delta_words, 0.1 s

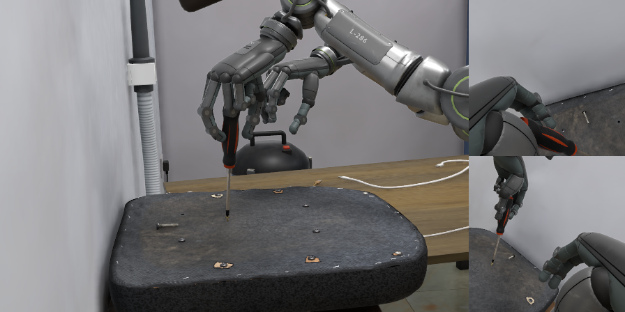R 83 298 1537, -33 87 -37, -78 -47 -42, 44, tips 18 24 148, 28 86 149, 8 86 149, -12 48 79, -26 47 71. L -15 263 1287, -8 100 -2, 89 8 44, 35, tips 17 -29 147, 28 -81 149, 7 -82 149, -12 -50 69, -26 -49 63. Camera 672, -1 23 97, 100 4 0

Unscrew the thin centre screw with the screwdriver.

R right 0 tipaway 0 open 1t500500500m500501499r500500499l500500500 L left 14 up 5 away 1 tipnear 2 cw 29 close 1t501499500i500499501m501501501r500501504l501502506
